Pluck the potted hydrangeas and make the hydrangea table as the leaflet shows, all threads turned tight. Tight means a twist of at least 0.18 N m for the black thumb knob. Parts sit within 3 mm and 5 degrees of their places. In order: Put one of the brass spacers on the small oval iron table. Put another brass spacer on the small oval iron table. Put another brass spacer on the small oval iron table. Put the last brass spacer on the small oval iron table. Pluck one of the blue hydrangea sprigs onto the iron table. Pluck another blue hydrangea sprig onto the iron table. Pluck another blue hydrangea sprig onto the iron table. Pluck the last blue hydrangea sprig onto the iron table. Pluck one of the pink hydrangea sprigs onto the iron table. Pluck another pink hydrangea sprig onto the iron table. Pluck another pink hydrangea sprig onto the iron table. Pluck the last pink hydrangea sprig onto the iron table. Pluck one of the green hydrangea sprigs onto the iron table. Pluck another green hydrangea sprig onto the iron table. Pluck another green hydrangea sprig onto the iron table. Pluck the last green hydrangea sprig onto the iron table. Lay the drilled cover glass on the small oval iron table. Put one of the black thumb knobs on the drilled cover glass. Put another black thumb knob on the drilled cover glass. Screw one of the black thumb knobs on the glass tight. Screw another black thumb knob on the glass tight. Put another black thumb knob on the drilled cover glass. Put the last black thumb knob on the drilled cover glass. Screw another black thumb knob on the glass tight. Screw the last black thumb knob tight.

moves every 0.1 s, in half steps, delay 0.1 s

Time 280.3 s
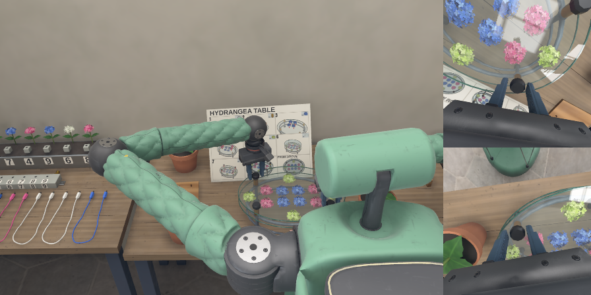C537 R576763511500600500401500484037e700720516 L515764553500600500409500459037e406687493

R502498498500390500500e500494500 L502496498500388500500
R502496498500390500500 L502496498500390500500
R502498498500390502500 L502498498500390502500e506502509
R502498498500390502500 L502498498500390502500e508500509
R502496500500390500500 L504496499500390500500
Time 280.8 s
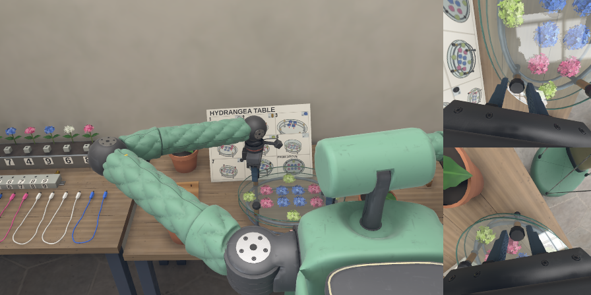C537 R576764511500600500466500406037e701717516 L515764553500600500491500400037e406686493

R502498498500388500500e500490502 L502496498500388500500e508498509
R502498498500388500500 L500496498500388500500
R502496498500388500500 L502496498500390500500e505500507
R502498498500390500500 L502498498500390500500
R502498498500390500500 L502496500500390500500e505500507
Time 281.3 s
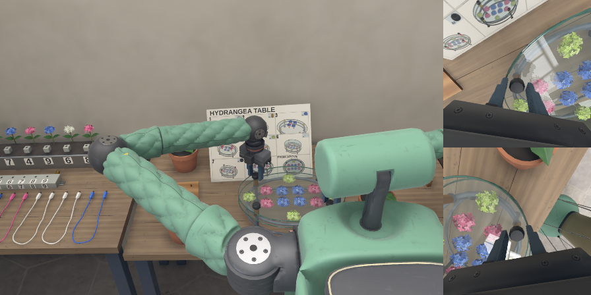C537 R576763511500600500564500423037e701714517 L515764553500600500582500443037e406685493

R502498498500390500500 L502496498500390500500
R502496498500390500500 L504496497500390500500e505500507
R502498498500392500500 L502498498500390500500
R502498500500390500500e502492500 L502496498500390500500e507496507
R502498500500388500500 L502498498500390500500
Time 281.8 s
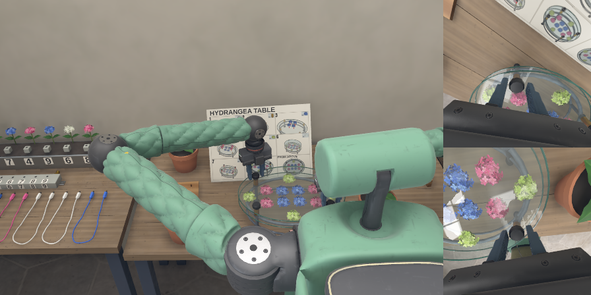C537 R576763511500600500599500517037e701713517 L515763553500600500591500542037e406684493

R502496498500392500500 L502496498500392500500e510496508
R502496498500392500500 L502496498500390500500
R502496498500390500500 L502496498500390502500
R502498498500404500463e500496500 L502498498500404502463e506504509
R502498498500484500500 L502496500502484500500
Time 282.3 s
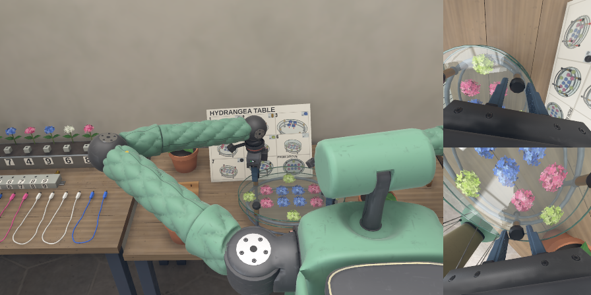C537 R576763511500600500534500594037e701710517 L515763553500600500508500600037e407683493

R502498498500564500500 L502496500502564500500e505506507
R502498498500604500500 L502498498500604500500
R502498498500612500500e502510498 L502496498500612500500e510506508
R502498500500614500500 L502496498500614500500
R502498500500608500500 L502496498500608500500e505506507
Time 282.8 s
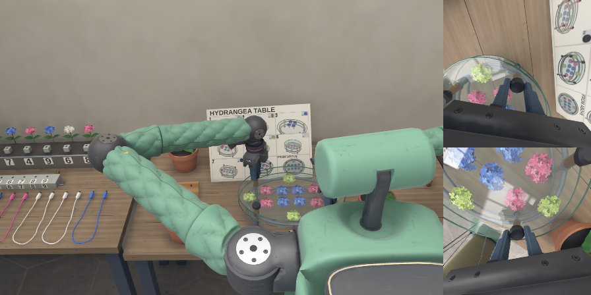C537 R576763511500600500574500567028e701711517 L515763553500600500554500584029e406683493

R502498500500610500500 L502496500500610500500
R502498500500612500500 L502496500500612500500e508504509
R502498500500612500500 L502496500500612500500
R502498500502612500500e502508500 L502496500500610500500
R504498499502610500500 L502496500502610500500
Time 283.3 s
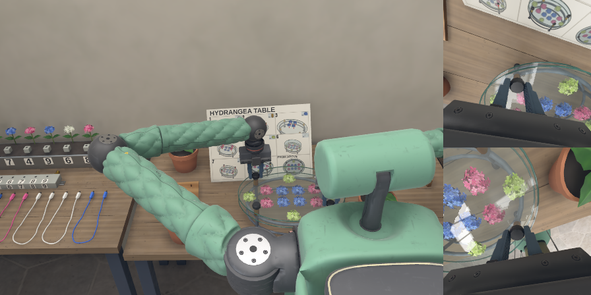C537 R576763511500600499595500470028e701714517 L515763553500600500600500496029e406684493

R504498499500610500500 L504496499502610500500e505506507
R504498499500612500500 L504496499500612500500
R504498499500610500500 L504496499500610500500e508504509
R504498499500612500500e500510498 L504496499500612500500
R504498499500610500500 L504496499502610500500
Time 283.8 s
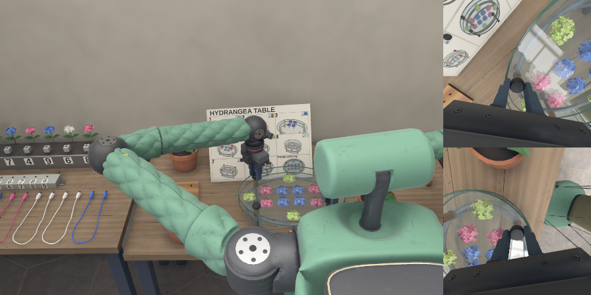C537 R575763511500600500522500402028e701716517 L515763553500600500547500412029e406685493

R504498497500610498500 L504496497502610500500
R504498497500610498500 L504496497500612500500e503510506
R504498497500610500500e500512498 L504496497500610500500
R504498497500610500500 L506496497500608500500
R504498497500612500500 L506496497500612500500e505506507
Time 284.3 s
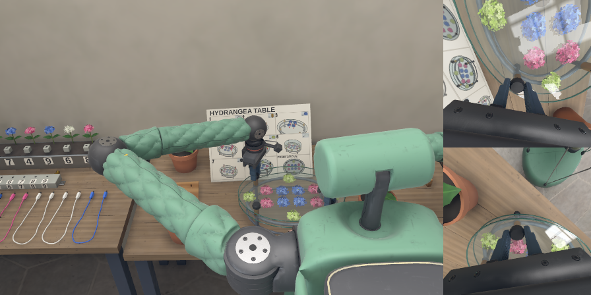C537 R575763511500600500427500432028e701719516 L515764553500600500447500415029e406686493

R504498497500610500500e500508500 L504496497500612500500
R504496497500612500500 L504496497500612500500
R504496497500608500500 L504496497500608500500e505508507
R504496497500612500500 L504496497500612500500
R503496495500610500500 L504496497500610500500e505504507
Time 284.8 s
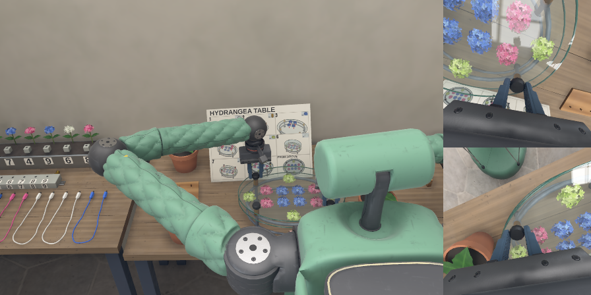C537 R576764511500600500405500530028e700721516 L515764553500600500400500504029e406687493

R502496498500610500500 L504496497500610500500
R502496498500596500510 L504496497500596500510
R502496498500518500509 L502496498500518500509e505506507
R502496498500436500500 L502496498500436500500
R502498498500396500500e502488500 L502496498500396500500e507500507
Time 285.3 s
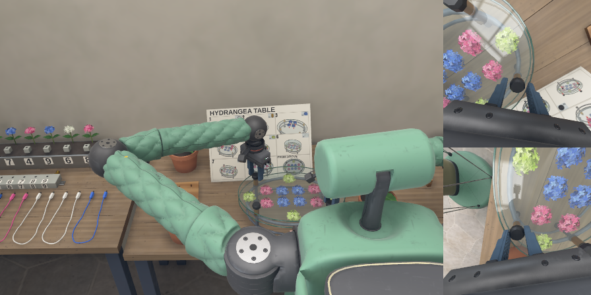C537 R576763511500600500451500587038e700724516 L515763553500600500430500571039e406688493

R502498498498390500500 L502498498500390500500
R502496498500390500500 L502496498500390500500e508502509
R502498498500388500500 L502498498500388500500
R502498498500388500500 L502496498500388500500e510496508
R502498498500388500500e502490502 L502498498500388500500
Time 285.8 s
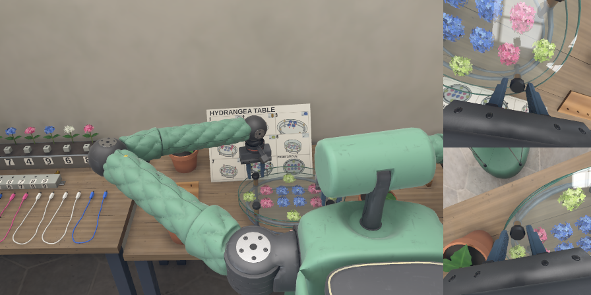C537 R576763511500600500400500504037e700720516 L515763553500600500402500478038e406687493

R502496498500392500500 L502496498500392500500
R502496498500390500500 L502496498500390500500e508500509
R500498498500390502500 L502496498500390500500
R502498498500388502500 L502496500500388500500
R502498498500388500500 L502498498500388500500e508504509
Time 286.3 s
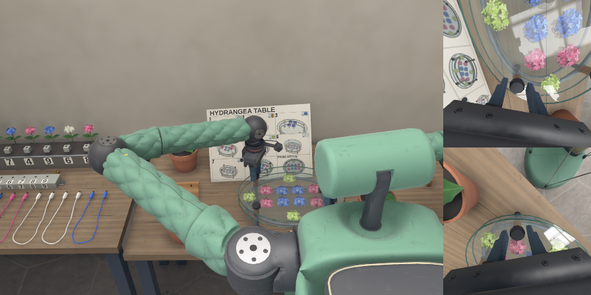C537 R576763511500600500446500416037e700717517 L515763553500600500470500405038e406686493

R502498500500390500500 L502498498500390500500
R502498498500392500500e502490500 L502496498500392500500e510498508
R502498498500392500500 L502496498500390500500
R502496498500388500500 L502496498500388500500e508500509
R502498498500390500500 L502498498500390500500
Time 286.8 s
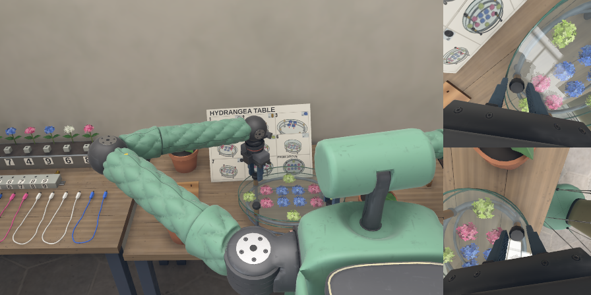C537 R576763511500600500547500412037e701715517 L515763553500600500568500427038e406685493

R502498498500388500500 L502496500500390500500e508500509
R502498498500398500500 L502496498500398500500
R502496500500436500500 L502496498500436500500e507496507
R502496500500478500500 L502498498500478500500
hold
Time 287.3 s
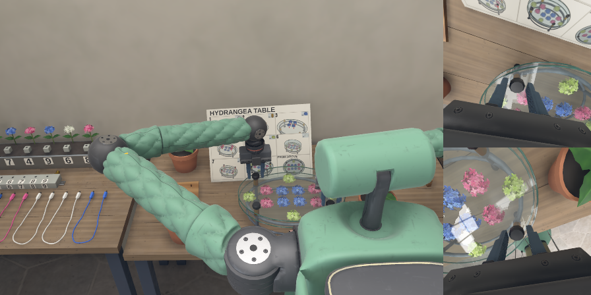C537 R576763511500600500598500481037e701713517 L515763553500600500600500508038e406684493

R502498498
R502498498500494500500 L502496498500494500500
R502498498500454500500 L502496498500454500500
R502498498500412500500e502494500 L502496498500412500500
R502498498500392500500 L502498498500392500500
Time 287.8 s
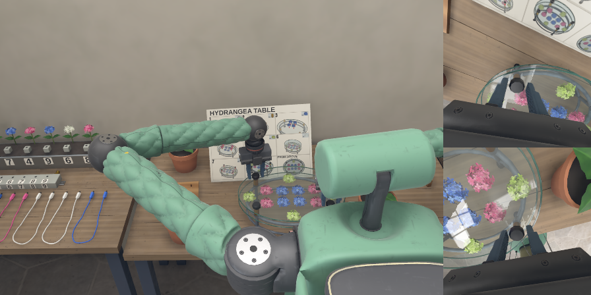C537 R576763511500600500600500498037e701713517 L515763553500600500597500524038e406684493

R502496498500388500500 L502498498500388500500e508500509
R502498498500390500500 L502498498500390500500
R502498498500390500500 L504496499500390500500e508500509
R502498498500390500500 L502496498500390500500
R502496498500406500463e502494500 L502496498500406500463e507496507
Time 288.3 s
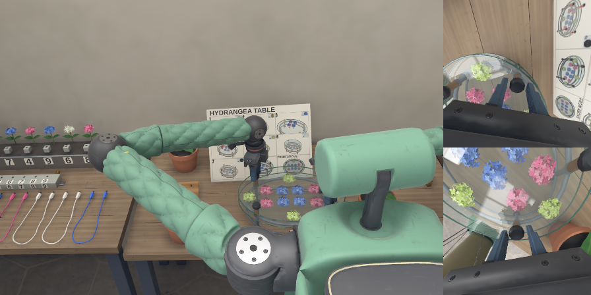C537 R576764511500600500553500585037e701711517 L515764553500600500529500596038e406683493

R502496498500482500500 L502496498500482500500
R502498498500564500500 L502496498502566502500
R502498498500602500500 L502498498500602502500e506508509
R502498498500610500500 L502498498500608500500
R502498500500614500500e504508497 L502498498500612500500e507504507
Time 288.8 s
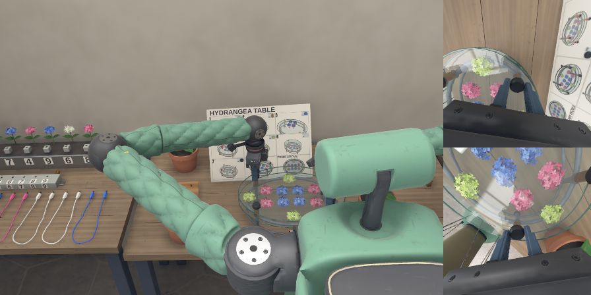C537 R576763511500600500557500582029e701711517 L515763553500600500534500594029e406683493

R502498500500610500500 L502498498500610500500
R502498500500612500500 L502498500500612500500
R502498500500608500500 L502498500500608500500e503510508
R502498500500610500500 L502498500500610500500
R502498500500612500500 L502498500500614500500e505504507
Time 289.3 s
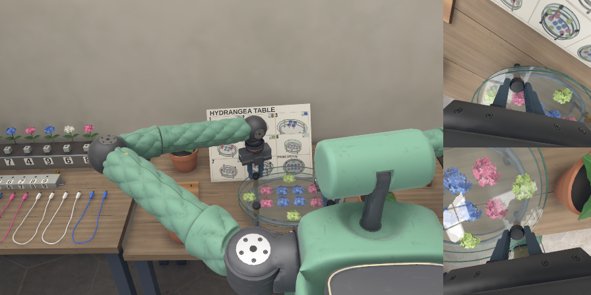C537 R576763511500600500600500492029e701713517 L515763553500600500598500518029e406684493

R504498499502612500500e500512498 L504496499500612500500
R504498499502612500500 L504496499500612500500
R504498499500612500500e500510498 L504496499502610500500
R504498499500612500500 L504496499502610500500e505508505
R504498499500608500500 L504496499500610500500
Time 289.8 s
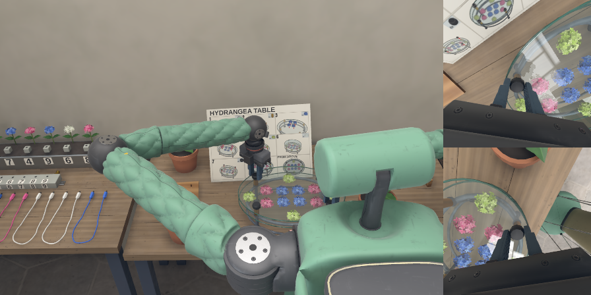C537 R575763511500600500541500409029e701715517 L515763553500600500564500423029e406685493

R504498499500610500500 L504496499500612500500e503510508
R504498497500612498500 L504496497500612500500
R504498497500612498500 L504496497500612500500e505506507
R504498497500610500500 L504496497500610500500
R504498497500612500500e500510500 L504496497500610500500e503508508
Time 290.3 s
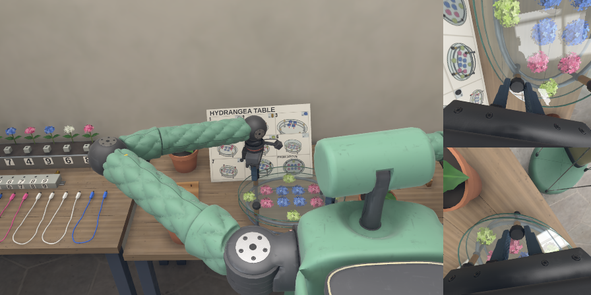C537 R575763511500600500442500418029e701718516 L515763553500600500465500406029e406686493

R504496497500610500500 L504496497500610500500
R504496497500610500500 L504496497500612500500e505506507
R504496497500610500500 L504496497500610500500
R503496495500610500500 L504496497500608500500e505504507
R503496495500610500500 L504496497500610500500
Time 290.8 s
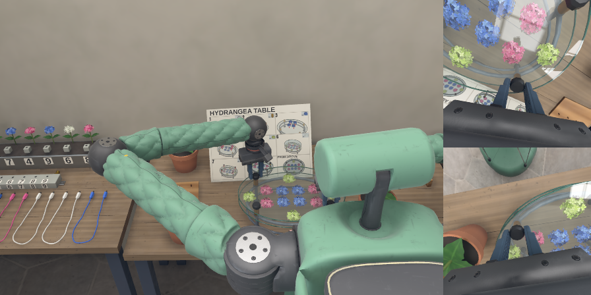C537 R576764512500600500400500510029e700721516 L515763553500600500401500484029e406687493

R503496495498610500500e498512500 L504496497500610500500e504506509
R501496496498608500500 L504496497500610500500
R502496498500594500510 L504496497500594500510
R502496498500516500508 L502496498500516500509e508504509
R502496498500434500500 L502496498500434500500
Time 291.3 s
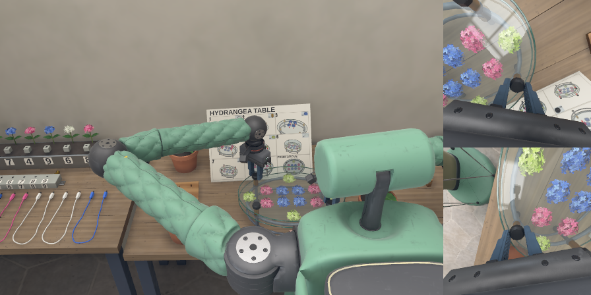C537 R576764511500600500455500589029e700724516 L515764553500600500433500574029e405688493

R502496498500396500500 L502496498500396500500e508500509
R502498498500388500500 L502498498500388500500
R502498498500388500500 L502496500500388500500e508500509
R502498498500390500500 L502498498500390500500
R502498498500390500500e500488502 L502496498500390500500e507498507
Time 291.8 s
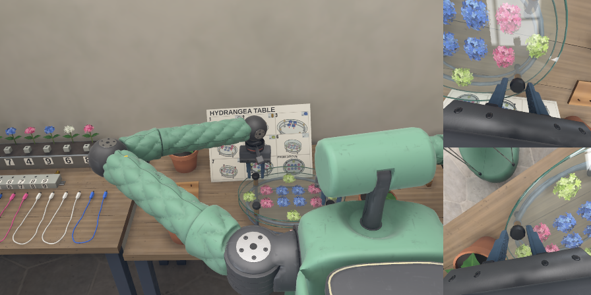C537 R576763511500600500403500524037e700721516 L515763553500600500400500498038e406687493

R502498498500388500500 L502496498500388500500
R502496498500388500500 L502496498500388500500e510496508
R502496498500390500500 L502498498500390500500
R502498498500388500500e502494500 L502496498500388500500
R500498500500390502500 L502496498500390500500
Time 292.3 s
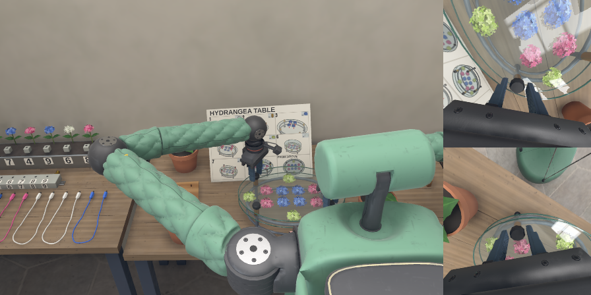C537 R576763511500600500431500428037e700718517 L515763553500600500452500412038e406686493

R502498500500390502500 L502496498500390500500e508502509
R502498498500392500500 L502498498500390500500
R502496498500388500500e500490502 L502496500500388500500e508498509
R502498498500388500500 L502498498500390500500
R502498498500392500500 L502496498500392500500e508500509
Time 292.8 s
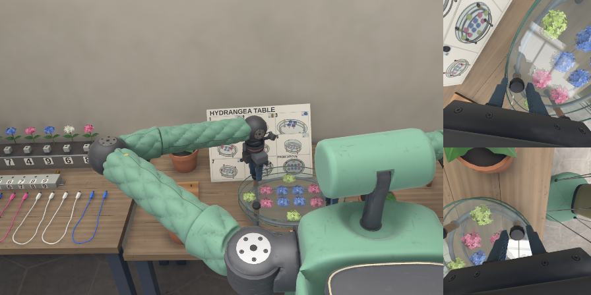C537 R576763511500600500528500404037e701715517 L515763553500600500552500415038e406685493

R502496498500392500500 L502496498500390500500
R502496498500388500500 L502496498500388500500e508502509
R502498498500390500500 L502498498500390500500e508502509
R502498498500390500500 L502496500500390500500e508500509
R502498498500390500500 L502498498500390500500
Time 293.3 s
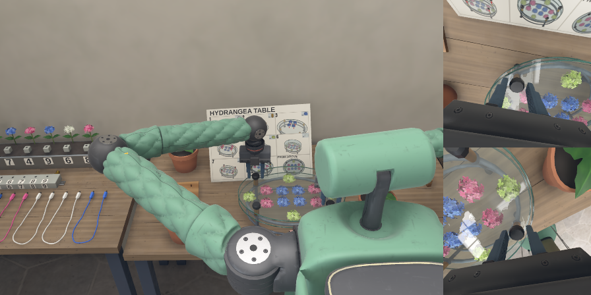C537 R576763511500600500597500475037e701713517 L515763553500600500600500502038e406684493

R502498498500390500500 L502498498500392500500e507496507
R502496498500388500500e500494500 L502496498500388500500
R502496498500390500500 L502496498500390500500
R502498498500404500463 L502496498502406500463
R502500498500480500500e504502499 L502498498500482500500
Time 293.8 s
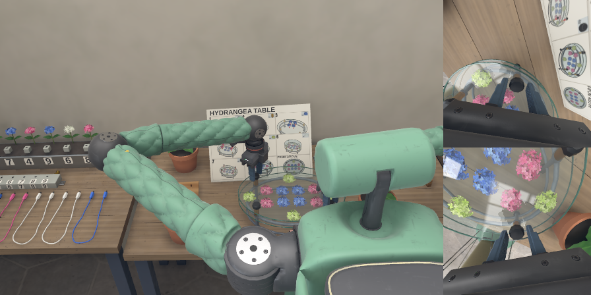C537 R576763511500600500569500572037e701711517 L515763553500600500548500588038e407682493

R502498500500560500500 L502496498500566500500e508508509
R502496500500594500500 L502496498500604500500
R502496500500602500500 L502496498500612500500e505504507
R502496500500602500500 L502496498500610500500
R502496500500602502500 L502496500500610500500e505504507
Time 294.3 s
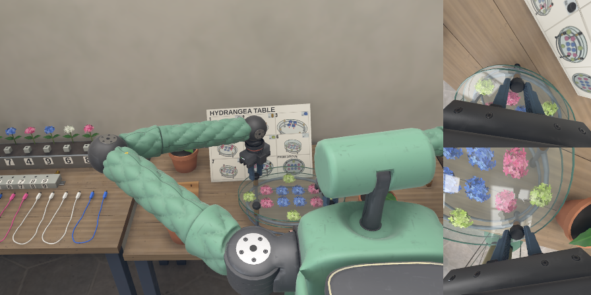C537 R576764511500600500592500538028e701712517 L515764553500600500583500556028e406684493

R502496500500602500500e500510498 L502496500500610500500
R502496500500602500500 L504496499502610500500
R502496500502602500500 L502496500502610500500
R504496499502604500500e502508498 L504496499500612500500e505512507
R504496499502600500500 L504496499500608500500
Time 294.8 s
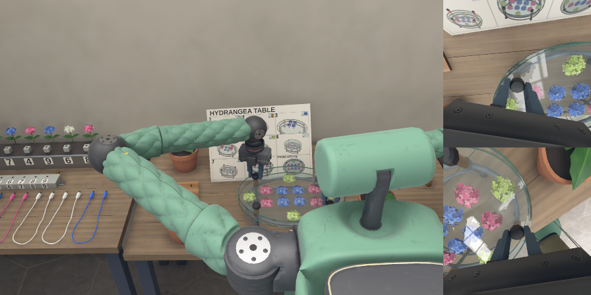C537 R575764511500600500584500446028e700714517 L515764553500600500589500455028e406685493

R504496499500602500500 L504496499500610500500e505506507
R504496499500604500500 L504496497500612500500
R504496499502602500500e500508500 L504496497500610500500e505504507
R504496499500602500500 L504496497500610500500
R504496497500602500500 L504494497500612500500
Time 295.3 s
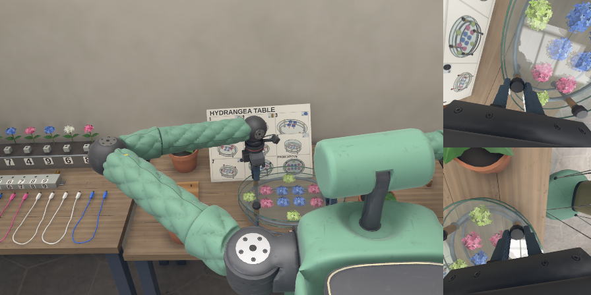C537 R575764511500600500504500400028e701716517 L515764553500600500508500400028e406685493

R506496497500600498500 L504494497500610500500e505506507
R506496497500596498500 L504494497500604500500
R506496497500560498500 L504494497500566500500
hold
R504496497500504498500 L504494497500506500500
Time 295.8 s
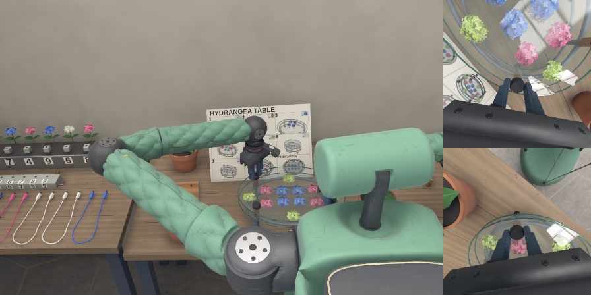C537 R575764511500600500429500429028e701719516 L515764553500600500427500432029e406687493

hold
hold
R504496497500544500500e500500500 L504494497500548500500e508502509
R504496497500586500500 L504494497500596500500
R504496497500602500500 L504494497500612500500e505506507
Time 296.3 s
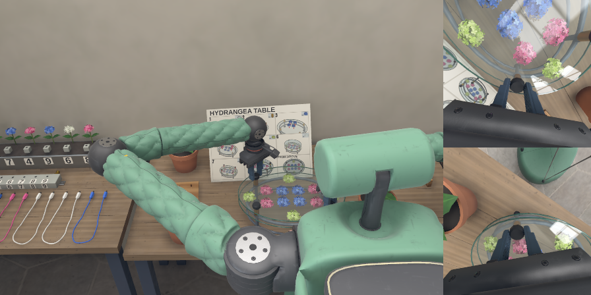C537 R575764512500600500420500440028e701718516 L515764553500600500418500443029e406687493

R504496497500602500500 L502496500500604500500
R502496498500604500500 L502496500500566500500
R502496500500598500500
R504498499500564500500
R504498497 L504496499500504500500
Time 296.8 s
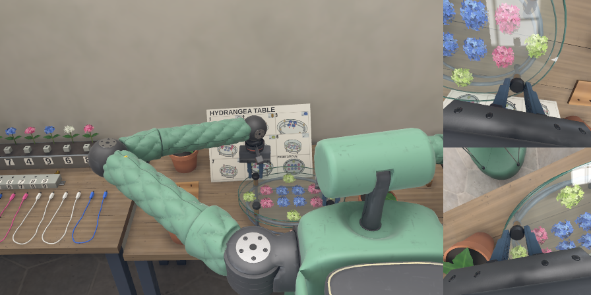C537 R576763511500600500404500528029e700722516 L515763553500600500400500510028e406688493

hold
hold
R504498497500538498500e498500502 L504496499502536500500e505500507
R502498498500566498500 L504496499502566500500
R502498498500548500500 L504496497500550500500
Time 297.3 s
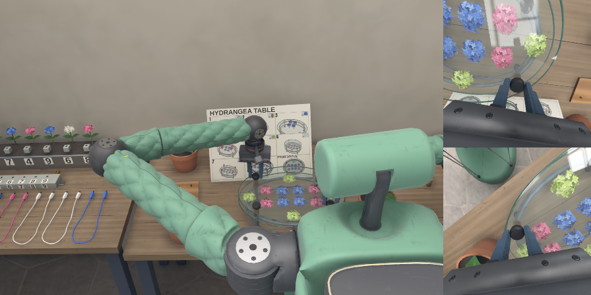C537 R576763511500600500411500546029e700722516 L515763553500600500402500520029e406687493

R502498498500520500500
R504498497500506500500
hold
R502498498500502500510 L504498497500502500510
hold
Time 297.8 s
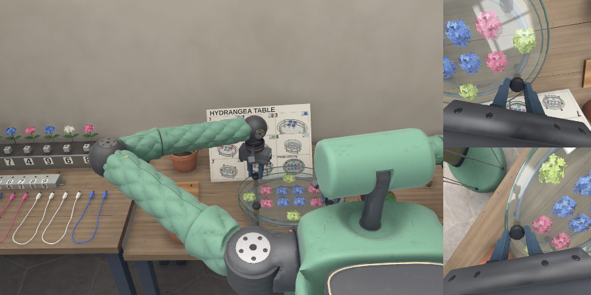C537 R576763511500600500423500564029e700722516 L515763553500600500409500541029e406687493

hold
hold
R502492498 L500492498
R504472497 L497474494
R506450497500498500500 L496456491500498500500
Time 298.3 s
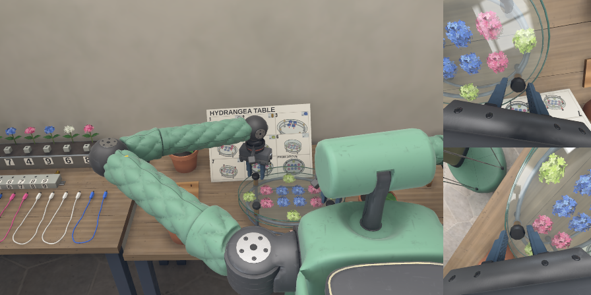C537 R576763511500600500423500564039e700722516 L515763553500600500409500541039e406687493

R515444493500490500500 L486450478500488500500e489482484
R527446491500482500540 L473450466500476500540e478480469
R536452487500474500540 L462450450500470500540
R543454488500468500540 L454450439500470500540
R550454487500464500540 L447452433500472500540
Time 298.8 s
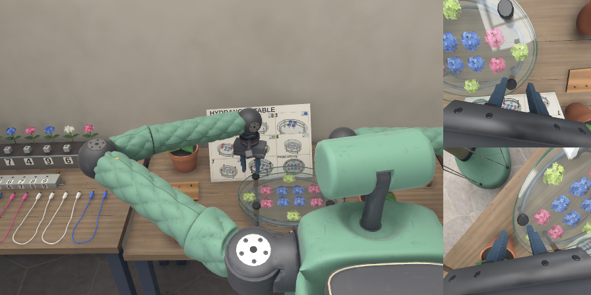C537 R581750510500600500416500554040e704715514 L509751546500600500404500527045e399683485

R560454483500464500540e557476459 L444456431500476500540
R572452481500464500530e565474447 L444460429498476500525e456504427
R578450479500464500500e570478440 L444460427498476500500e457504423
R577454478500466500500e568482437 L442460427500472502500e460504418
R571460479500468500500 L444464429500470502500
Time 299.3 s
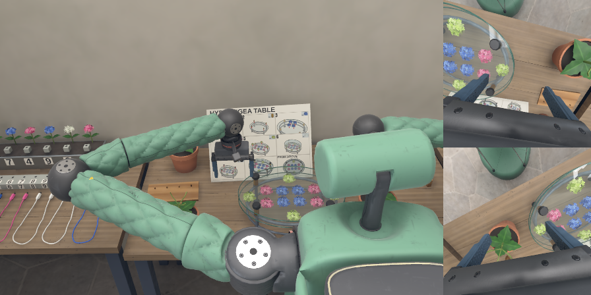C537 R598737506500600500403500523110e721707502 L494740527501600500400501503110e385683462

R560464485500472498500 L442462431498470500500
R546472487500476498500 L445464435498472500500
R525486493500486500500 L458472449498476500500
L468480461498482500500
L486488480
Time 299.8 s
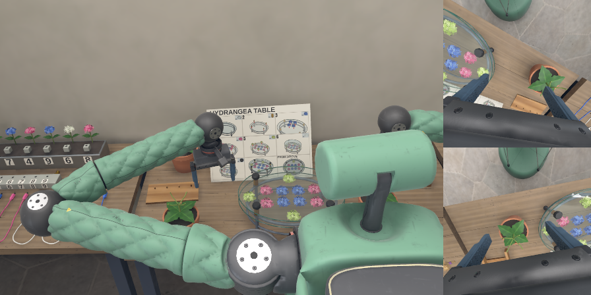C537 R612730502500600500400500499110e733704489 L479731510500600501403501476110e376689438

hold
L502496498
hold
hold
R501496496
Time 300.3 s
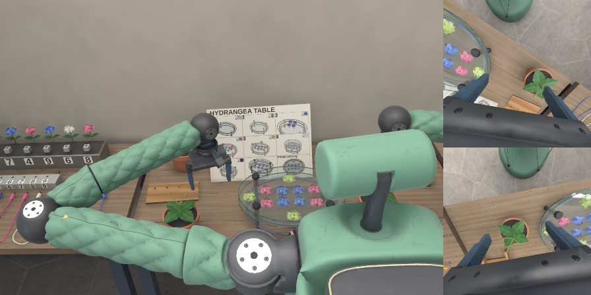C537 R612730502500600500400500499110e733704489 L477730507500600500404500473110e375690435

hold
hold
hold
hold
hold
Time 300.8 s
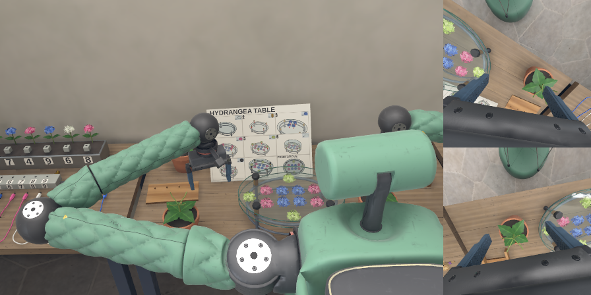C537 R612730502500600500400500499110e733704489 L477730507500600500404500473110e375690435

hold
hold
hold
hold
